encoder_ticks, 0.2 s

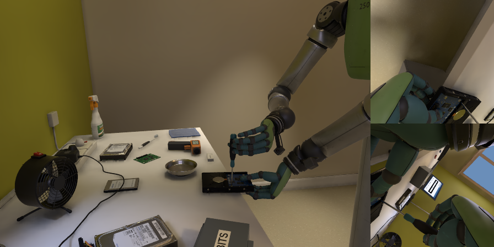R joints 23 24 -61 98 -43 -31 -11, 572 -2 135, 98 -15 -13, 14 99 -7, 13, tips 14 30 126, 21 58 124, 4 58 123, -12 66 122, -27 70 109. L joints 63 15 -126 87 -9 -52 -80, 527 -25 4, 84 -54 -6, -4 -18 98, 10, tips 16 -30 126, 22 -57 124, 4 -54 121, -12 -53 120, -28 -62 109. Camera 878 607 373, -25 -94 -24, -96 27 -4
2311,2320,1351,3168,1554,1700,1920,13,14,30,126,21,58,124,4,58,123,-12,66,122,-27,70,109,2761,2216,617,3043,1950,1461,1138,10,16,-30,126,22,-57,124,4,-54,121,-12,-53,120,-28,-62,109

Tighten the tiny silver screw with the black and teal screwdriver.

2330,2349,1339,3172,1585,1747,1920,0,17,59,115,20,46,120,5,47,118,-12,65,122,-27,70,109,2760,2214,617,3040,1952,1461,1137,0,15,-52,120,21,-47,120,5,-49,119,-12,-53,120,-27,-63,109
